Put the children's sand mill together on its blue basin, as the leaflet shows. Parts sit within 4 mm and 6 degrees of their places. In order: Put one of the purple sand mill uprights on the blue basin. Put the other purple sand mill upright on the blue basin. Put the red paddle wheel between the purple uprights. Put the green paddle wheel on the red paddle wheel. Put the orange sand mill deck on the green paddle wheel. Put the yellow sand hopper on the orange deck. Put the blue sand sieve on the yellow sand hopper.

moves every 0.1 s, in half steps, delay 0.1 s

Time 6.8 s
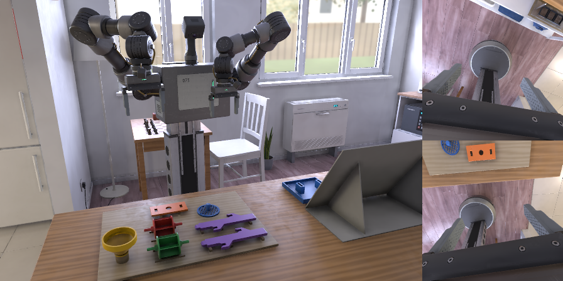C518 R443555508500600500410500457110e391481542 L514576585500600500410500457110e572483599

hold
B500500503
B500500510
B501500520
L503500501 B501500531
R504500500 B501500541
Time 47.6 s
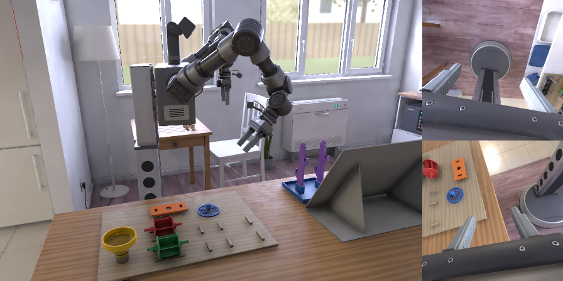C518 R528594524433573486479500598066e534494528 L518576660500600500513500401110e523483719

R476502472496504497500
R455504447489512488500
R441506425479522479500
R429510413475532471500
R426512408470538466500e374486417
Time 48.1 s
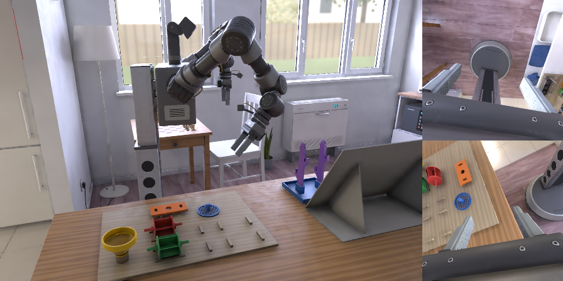C518 R519595513439578485490511599074e524493518 L519576660500600500513500401110e523483719

R427512410470542462500e368480436
R428508412470542462500e366480448
R428508412472544463500e360488454
R427508410477546462500e358490466
R429510409480548463500
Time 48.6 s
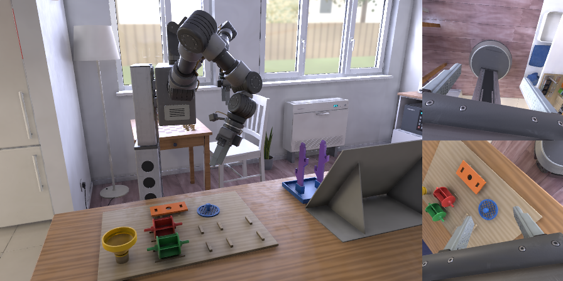C518 R501598491460590484532530590074e491489501 L519576660500600500513500401110e523483719

R428508407481550462500
R426508408483550461500
R426506408486550462500
R426506408490550462500
R429506409493550463500
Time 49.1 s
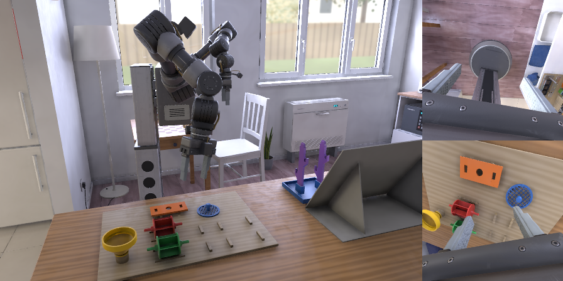C518 R483600468484597484575523562074e458489499 L519576660500600500513500401110e523483719

R430508411496550463500
R431514412498546467500
R437528423498532476500
R448540439498518488500
R471542464
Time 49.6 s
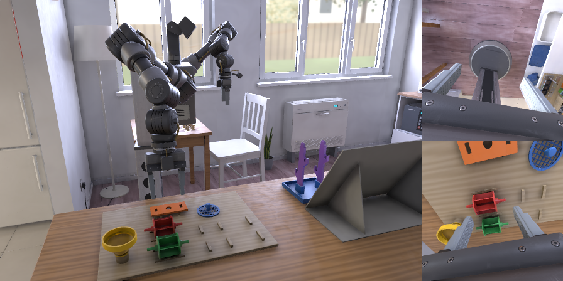C518 R466605447504599484595501531074e435497500 L518576660500600500513500401110e523483719

R490534485
R501520497
R501506502500500500500
hold
R498498501
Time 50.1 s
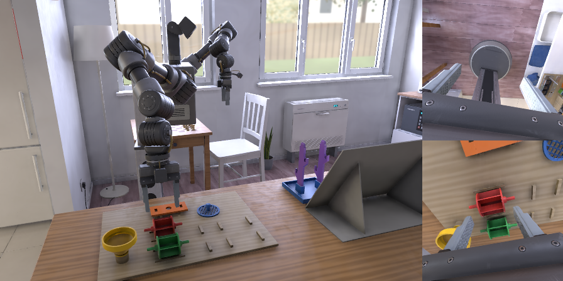C518 R464611444505599484596500529074e434503498 L519576660500600500513500401110e523483719

hold
R500506500
R500514500
R498528501
R498542501499498498500
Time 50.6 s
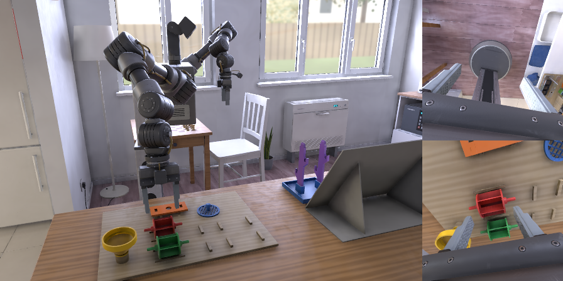C518 R464613444505599484596500529074e434504497 L519576660500600500513500401110e523483719

R500546500
R498536501
R498520501
hold
hold
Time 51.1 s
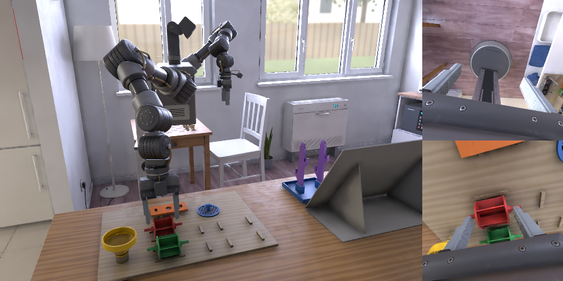C518 R464621444506598483595499530074e434509495 L519576660500600500513500401110e523483719

hold
R500500500498500501466
hold
R500500500
hold
hold
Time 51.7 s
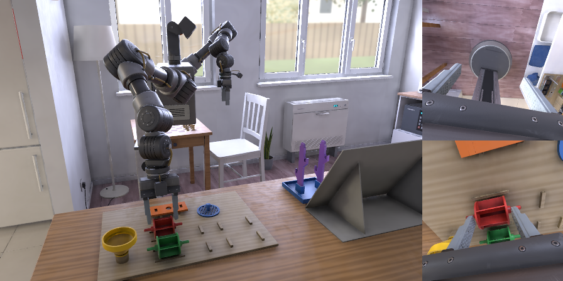C518 R464621444505598482595500530060e434509495 L519576660500600500513500401110e523483719

hold
hold
hold
R500482500
R501462502
R509438509
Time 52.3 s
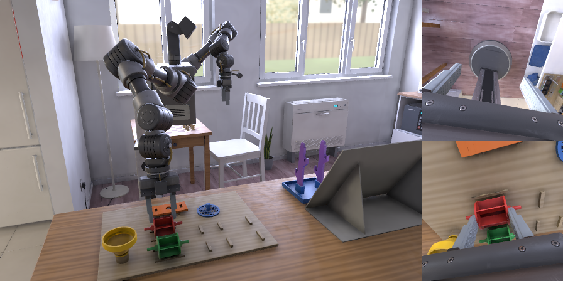C518 R464619444505598483596500530055e434509495 L519576660500600500513500401110e523483719

R525428520e497456524
R551436543
R577454560497500499500
R593474572
R598486574496500497500
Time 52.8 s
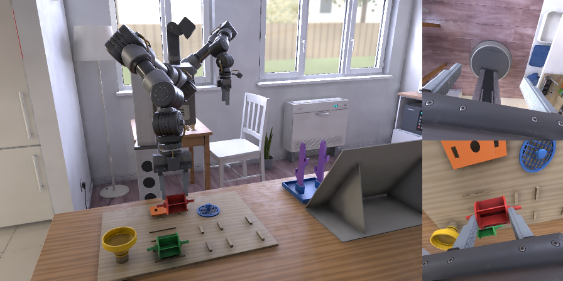C518 R475605453505598481596500530055e435499500 L519576660500600500513500401110e523483719

R597492577496500497500
R597492577495500498500
R598492578495500498500
R598492578495500498500
R600492577496500497500
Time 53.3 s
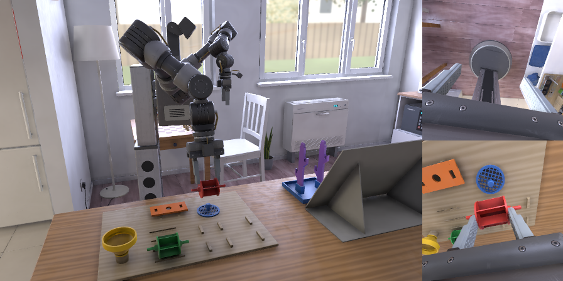C518 R499603472506597477596501529055e447496497 L519576660500600500513500401110e523483719

R599492576496500497500
R597492577495500498500e593522478
R597492577495500498500e603528480
R598492578494500497500e611530486
R600492577494500497500e620526498
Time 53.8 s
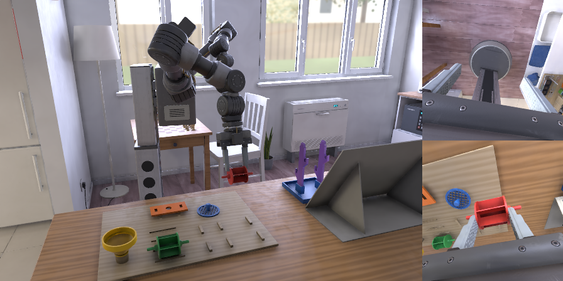C518 R523601490507596472596501529055e469499492 L519576660500600500513500401110e523483719

R596492575e621514513
R595490573496500497500e624492534
R596490575495500496500
R599490576495500496500
R604490577496498497500
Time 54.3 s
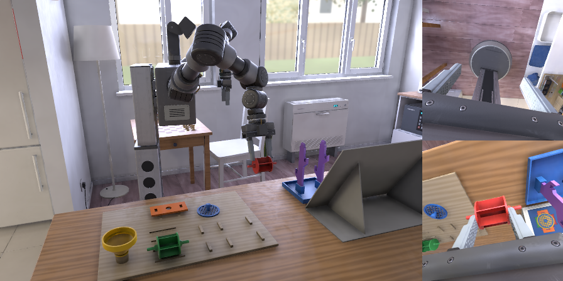C518 R547599508509594468596501528055e499499498 L519576660500600500513500401110e523483719

R609492572496498497500
R611496564
R614498553499498498500e587510571
R610502538499500498500e575524557
R601508522
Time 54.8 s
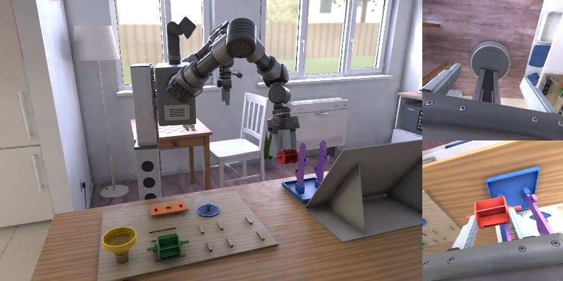C518 R574598524509593465596501528055e527495519 L519576660500600500513500401110e523483719

R579522495
R556534469
R530534456
R514526460
R506514478
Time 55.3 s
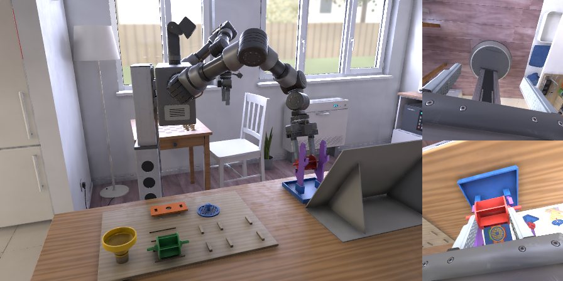C518 R589605520509593465596501528055e537502525 L519576660500600500513500401110e523483719

hold
R500498500
hold
R499498498
hold
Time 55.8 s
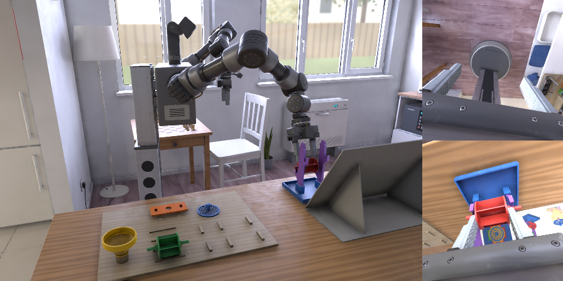C518 R589606518510593465596500528055e538504524 L519576660500600500513500401110e523483719

hold
R500498500
R500498500
hold
hold
hold
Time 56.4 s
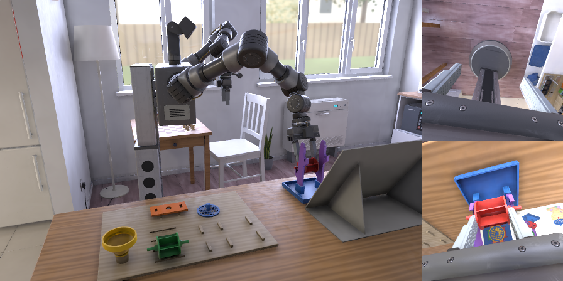C518 R589606518510593465596500528055e537504524 L519576660500600500513500401110e523483719

R498500501500498500500
R499502503
R499506503
R498510501
R500512500
R500512500
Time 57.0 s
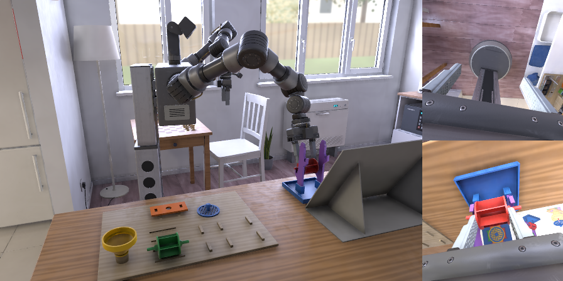C518 R589607518510593465596500529055e538504524 L519576660500600500513500401110e523483719

R500512500
R498512501
R498512501
R500510500
R500506500
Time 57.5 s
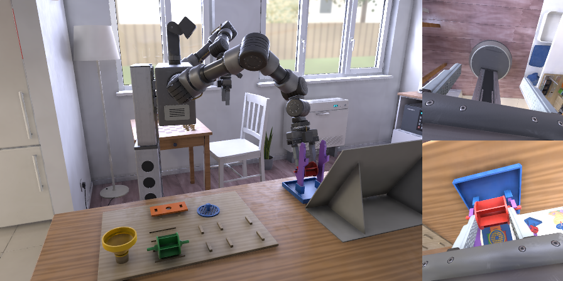C518 R589611518510593465596500529055e539506524 L519576660500600500513500401110e523483719

hold
hold
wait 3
R501502502
hold
hold
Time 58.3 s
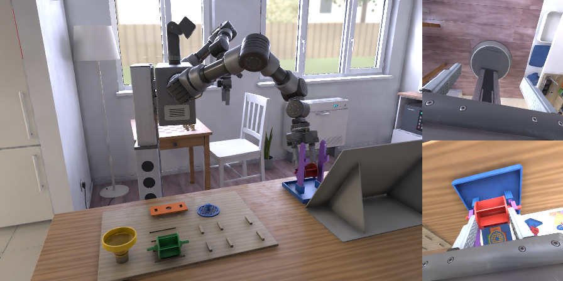C518 R589611518510593465596500529055e539507524 L519576660500600500513500401110e523483719

hold
R500502500500500500512
hold
hold
R500500500
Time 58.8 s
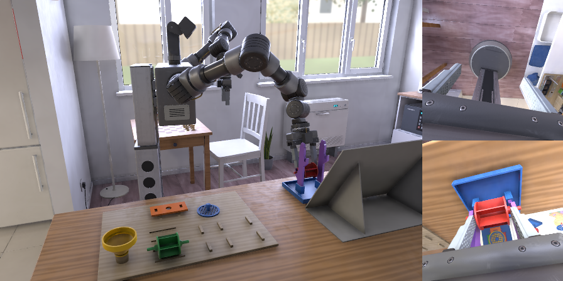C518 R589612518510593465596500529067e539507524 L519576660500600500513500401110e523483719

hold
hold
hold
R498484505
R495468512
R486442519
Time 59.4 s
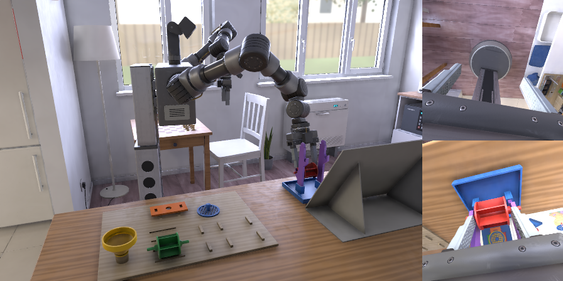C518 R589611518510593465596500529067e539506524 L519576660500600500513500401110e523483719

R473424522
R445428512
R418448493500500500507
R400470473
R394482458e413496425
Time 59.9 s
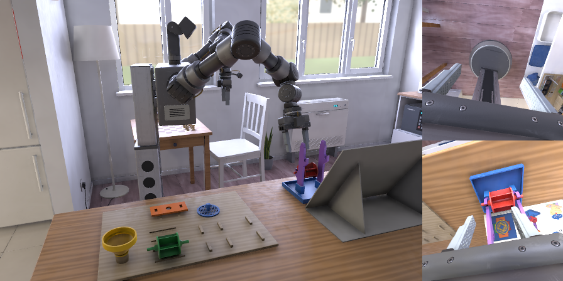C518 R579596521511593465596500529067e529496521 L519576660500600500513500401110e523483719

R396492443e408508421
R401498436e405504431
R407502428e403506440
R411506421e399504449
R415508417e394512449
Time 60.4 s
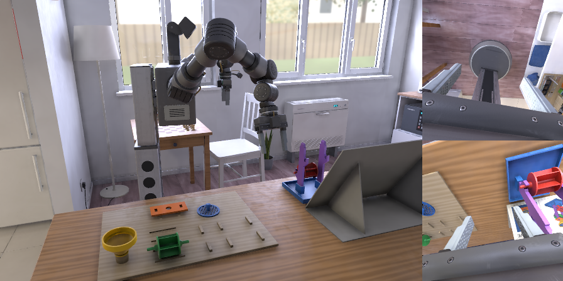C518 R555594508511593465596500530074e506495503 L519576660500600500513500401110e523483719

R417508416e392520453
R417510416e388524459
R420510417e392512475
R419508415e398498490
R417506416
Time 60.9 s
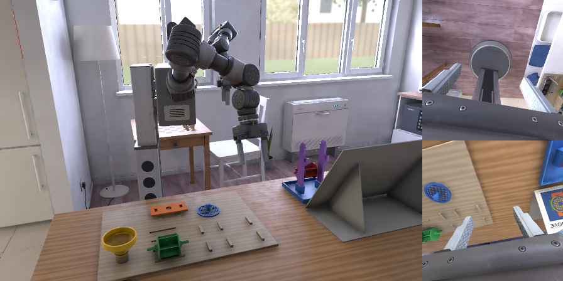C518 R534596487511593466596499530074e478500493 L519576660500600500513500401110e523483719

R417506416
R418508413
R419508415501500502500
R417508416
R418508417
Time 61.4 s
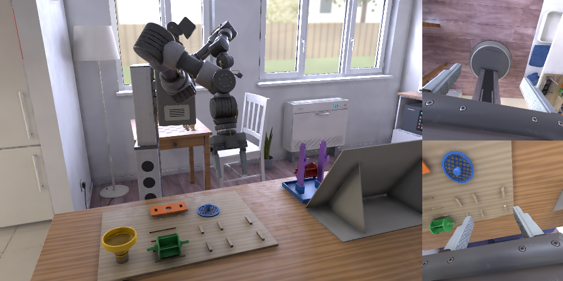C518 R514598466511593465596500529074e456498494 L519576660500600500513500401110e523483719

R418508417
R420506417
R420506417
R419508415
R417510416
